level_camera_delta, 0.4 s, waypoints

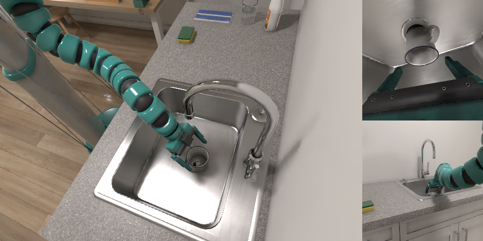R -38 707 289, 50 82 -29, 50 -1 86, 110. Camera 813, -11 84 53, 99 13 0

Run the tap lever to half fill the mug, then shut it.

R498491502500500501500
